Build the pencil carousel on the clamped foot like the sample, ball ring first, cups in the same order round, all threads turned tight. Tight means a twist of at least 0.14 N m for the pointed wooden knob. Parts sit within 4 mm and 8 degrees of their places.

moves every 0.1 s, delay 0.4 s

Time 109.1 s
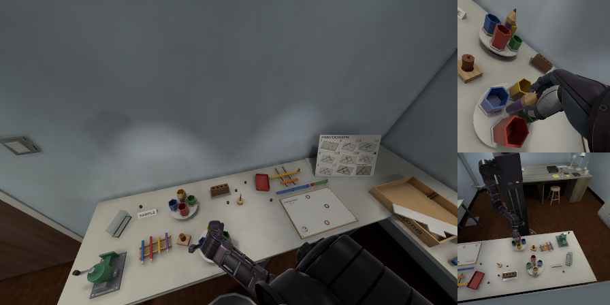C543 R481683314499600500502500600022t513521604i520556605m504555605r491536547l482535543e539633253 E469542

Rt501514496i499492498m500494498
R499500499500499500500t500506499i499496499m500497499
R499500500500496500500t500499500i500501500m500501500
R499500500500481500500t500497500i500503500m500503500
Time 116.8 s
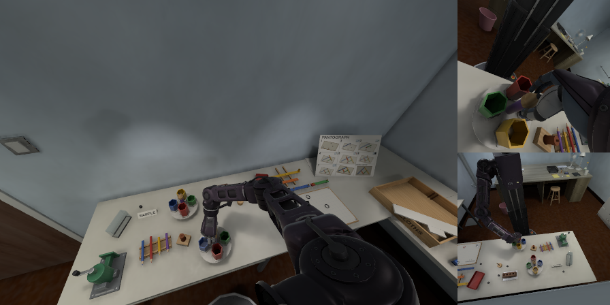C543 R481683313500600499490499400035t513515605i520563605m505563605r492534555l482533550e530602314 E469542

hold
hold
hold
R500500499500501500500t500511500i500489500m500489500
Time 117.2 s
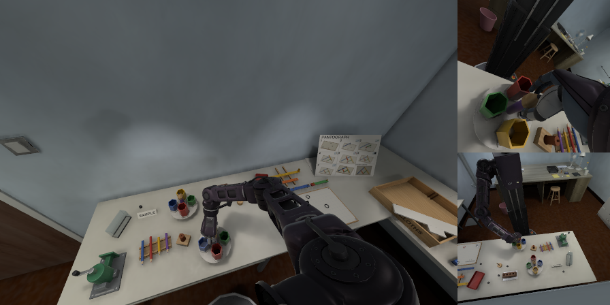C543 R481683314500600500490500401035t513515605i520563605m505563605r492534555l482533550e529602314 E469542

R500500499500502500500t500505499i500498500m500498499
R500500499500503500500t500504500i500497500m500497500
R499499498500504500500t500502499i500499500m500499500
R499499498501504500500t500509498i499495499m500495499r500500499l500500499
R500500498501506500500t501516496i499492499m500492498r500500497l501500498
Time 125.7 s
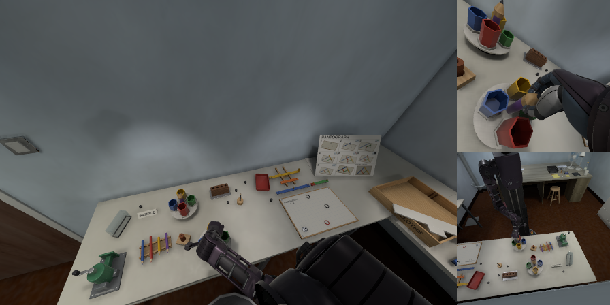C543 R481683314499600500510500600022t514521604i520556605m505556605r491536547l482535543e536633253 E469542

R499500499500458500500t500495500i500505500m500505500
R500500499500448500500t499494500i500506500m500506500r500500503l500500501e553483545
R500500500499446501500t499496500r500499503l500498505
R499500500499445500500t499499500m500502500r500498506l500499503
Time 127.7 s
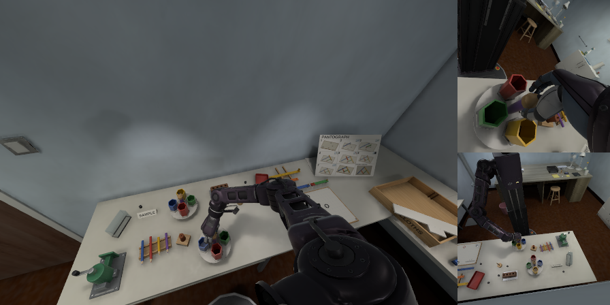C543 R481684313499600500462500407036t512515605i520563605m505564605r491534555l482533550e536603313 E469542

hold
hold
R499500499500501500500t500511500i500489500m501489500
R499500499500502500500t500505499i500497499m500498499
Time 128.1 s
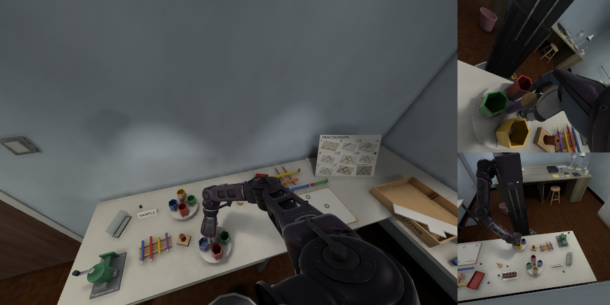C543 R481684314500600499490499400036t512515605i520563605m505564605r491534555l482533550e529602314 E469542

R500500499500503500500t500504500i500496500m500496500
R500499498500504500500t500503499i500497499m500499499
R500499498500504500500t501510498i499493499m500494499r500500499l501500499
R499499498500507500500t502516496i499491498m500492498r500500498l501500498
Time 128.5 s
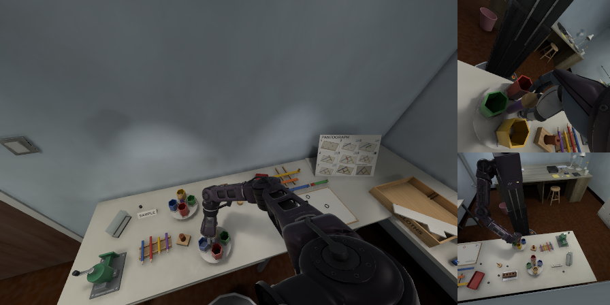C543 R481684314500600500490500400035t512515605i520563605m505563605r491534555l482533550e528602314 E469542

R499500499501523500500t502519495i499491498m500491498
R499500499501541500500r500500498l501500498e536499498
R500499499500551500500t502519494r500500498l501500498
R500500499500552500500i498492498r500500498
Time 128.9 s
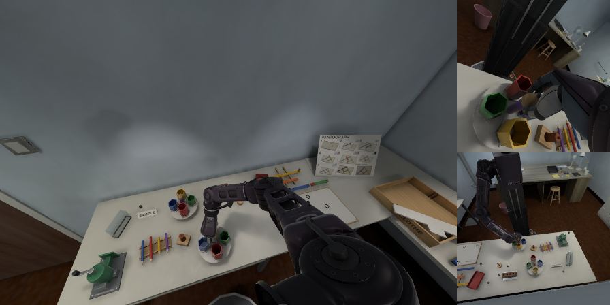C543 R481684313500600499485499401024t512520604i520557605m505557605r491534555l482533550e530602314 E469542

R500500499500549500500m499492497r500500498l500500498
R500500499501544500500
R499500498500542500500r500500498l500500498e524501490
R498500498499540500500e524515476
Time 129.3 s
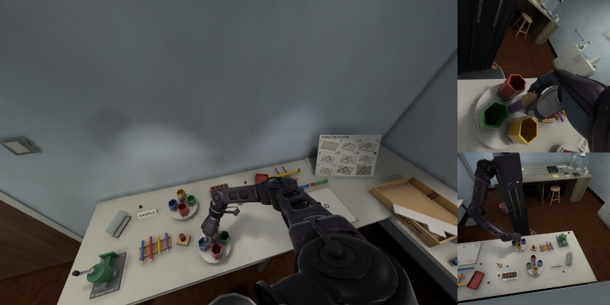C543 R481684314500600500439500421022t512521604i521555605m506556605r491534552l483533547e542602313 E469542

R498500498499539501500e523527462
R498500498500543500500r500501498l500501499
R498500498501549499500
R498499499501553499500
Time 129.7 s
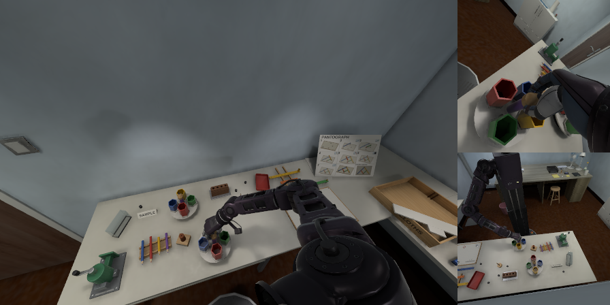C543 R481684314501600500403501475022t512522604i520556605m505556605r492534550l482533545e555601310 E469542

R499500500501555499500
R500500500501555499500
R500500500500555499500
R500500500500554499500e451521450
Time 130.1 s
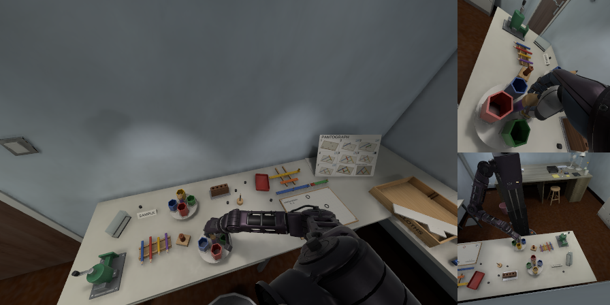C543 R480684313500600499407500536022t511521604i520555605m505556605r492535548l482533544e562615291 E469542

R500500499500552499500t504519495r500501499l500501500
R500500499500536499500
R500500499500516499500
hold
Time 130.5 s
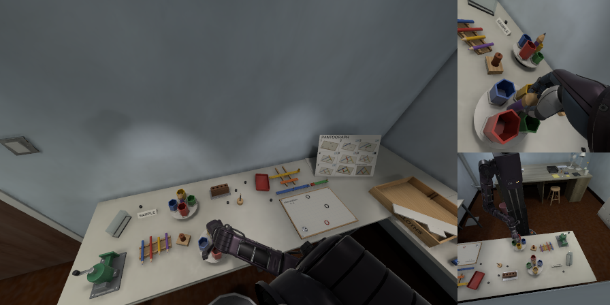C543 R480684314499600500459500591022t511521604i520555605m505556605r492535548l482534543e551629264 E469542

hold
R499500499499499499500t502516495i499493498m500493497
R499500499499494499500t501507498i500497499m500497499
R499500499500476500500t500499500i500501500m500501500
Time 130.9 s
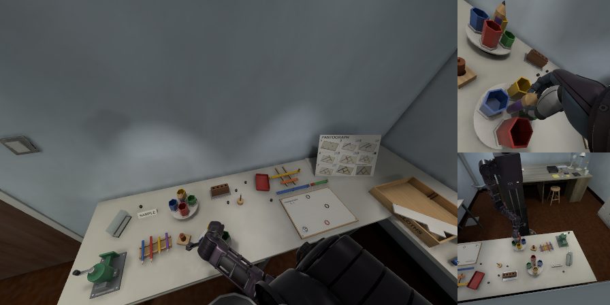C543 R481684314499600500509500600022t512522605i520555605m505556605r492536547l482534543e537633253 E469542

R499500499500458500500t499497500i500503500m500503500e546491530
R500500499500448500500t499495500i500505500m500505500
R500500500499446500500t499494500i500506500m500506500r500500501l500500501
R498500500499446501500t500496500r500498505l500499504
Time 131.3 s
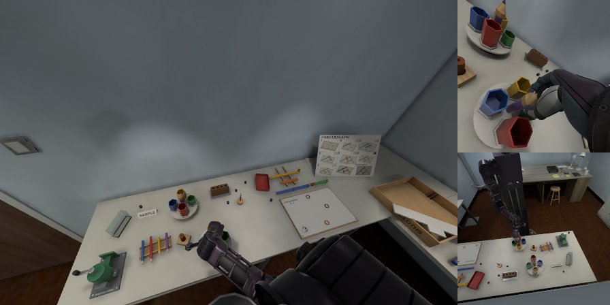C543 R481684314500600500506500600022t513521604i520556605m505556605r492536547l482535543e537633254 E469542

R498500499499446501500m500502500
R499500499499447500500t500501500r500499503l500499502
R500500500499449500500t500501500r500500502l500500501
R501499501499454500500r500499502l500500501
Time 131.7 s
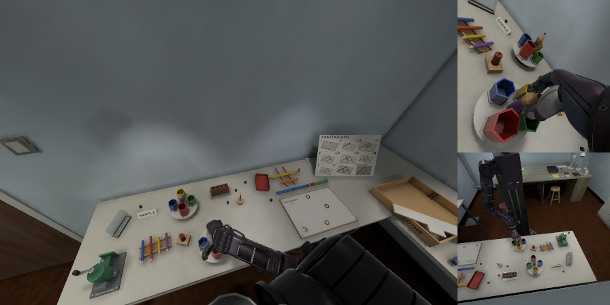C543 R480684314500600500442500581032t513517605i520561605m505561605r492536547l482535543e555627270 E469542

R502499502499459500500r500499502
R501499502500460500500r500500503l501499503
R499499501500456500500
R498498499499452501500l500500501
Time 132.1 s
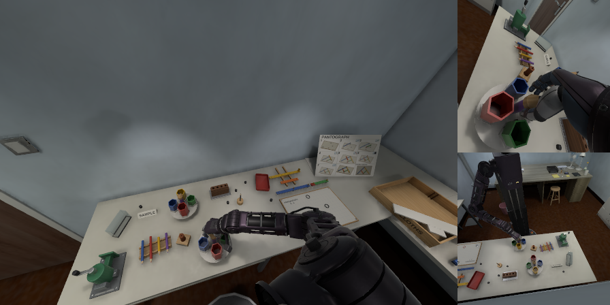C543 R480684313500600500401500517035t513515605i520563605m505564605r492534552l482533547e561611297 E469542

R498498499499449501500l500500501
R498499499500447500500
R498499499500446500500
R499499499500450500500e454495508
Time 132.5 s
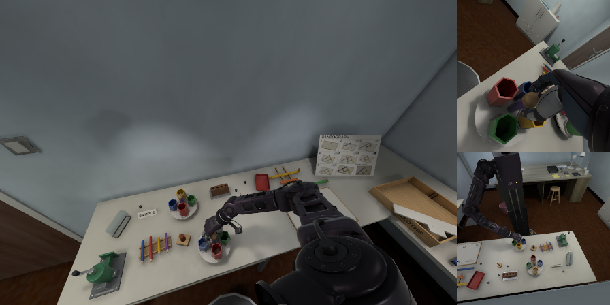C543 R481684314501600501409501458035t513516605i520563605m505564605r492533555l482533550e552602310 E469542

R499499500500468500500
R500500500501487499500
hold
hold
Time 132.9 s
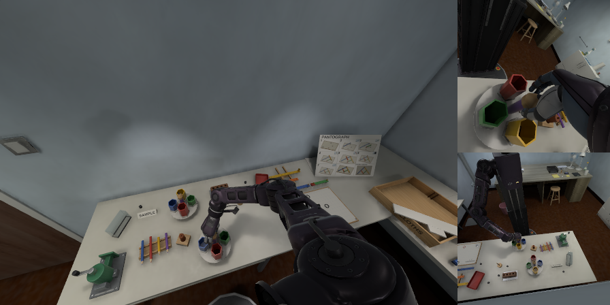C543 R481684313500600500463500407035t513516605i520563605m505564605r492534556l482533550e536604313 E469542

R499499499500500500500
hold
R499500499500501500500t500511500i500489500m500489500
R499500499500502500500t500505499i499497499m500498499r500500499l500500499
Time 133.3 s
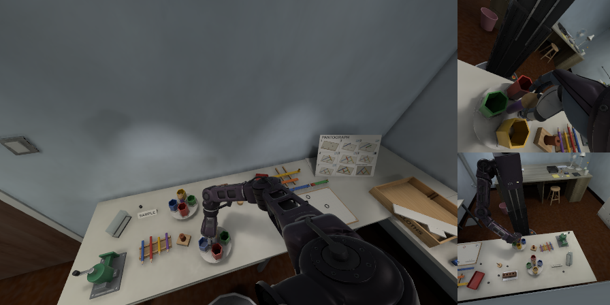C543 R481684314500600500491500400035t513516605i520563605m505564605r492534556l482533550e529602314 E469542

R500500499500503500500t500504500i500496500m500496500
R500499499500504500500t500502499i499497499m500499499
R500499498500504500500t501509498i499493499m500494499r500500499
R499500498500503500500t501516496i499491498m500492498r500500497l501500498
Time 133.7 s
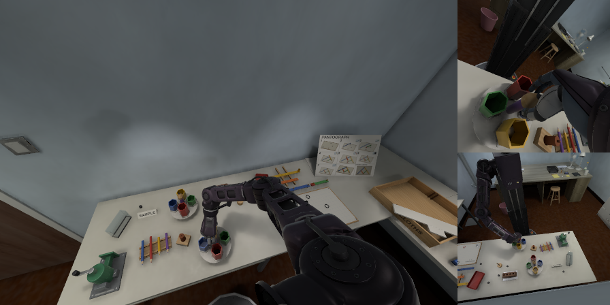C543 R481684314500600500490500400031t513517605i520561606m505561605r492534556l482533550e529602314 E469542

R499500499500514500500t502519494i499490497m500491497
R499500499501533500500i499491498
R500499499501547500500r500500498l501500498e542499497
R500499499500552500500t501516496i498492498m500493498r500500498
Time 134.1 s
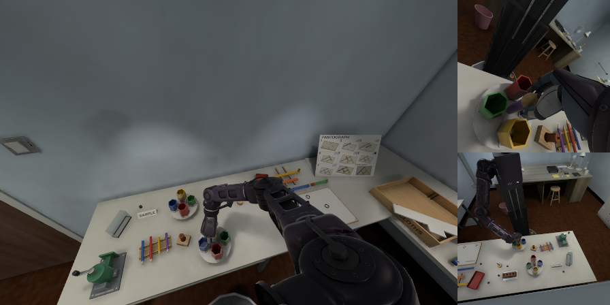C543 R481684314500600500486500401025t513520604i520558605m505558605r492534555l482533550e530602314 E469542

R500500499500550500500t502518495i498491498r500500498l500500498
R500500499500547500500m500492497r500500498l500500498
R500500499500543500500r500500498
R499500498500541500500t502516496i499492498r500500498l500501498e524507484
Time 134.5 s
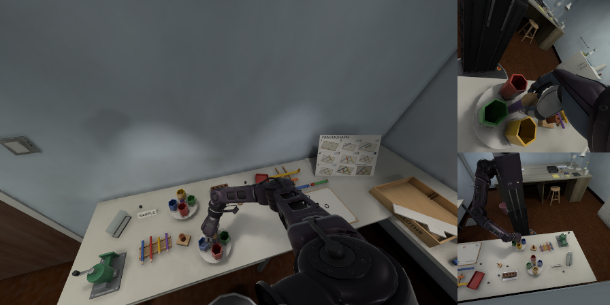C543 R481684313500600500455500411022t513522604i520556605m505556605r492534552l483533548e540603313 E469542

R498500498500539500500t502517495i499491497r500501498e524523468
R498500498500541500500
R498500498500547500500t503519495l500501499
R498500499501552500500t504518495r499501499
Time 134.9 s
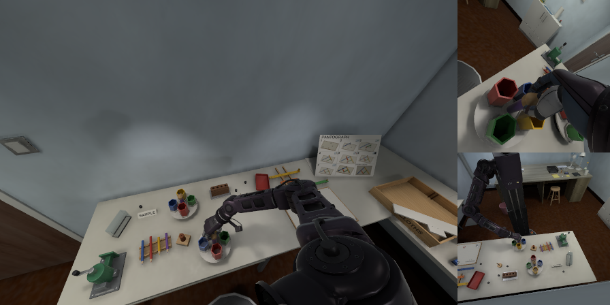C543 R481684314500600500405500468022t512522604i520556606m505557605r492533550l483533545e554601311 E469542

R499500500501553499500
R500500500501554499500
R500500500501555499500t505519494i499494498r500501500l500501500
R500500500500554499500
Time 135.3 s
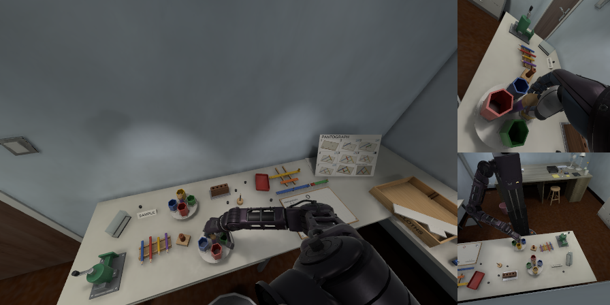C543 R480684313500600499404500528022t511521604i520555605m505556605r492534548l482534543e561612294 E469542

R500500499500554499500
R500500499500546499500
R499500499500526499500
Ri498492498
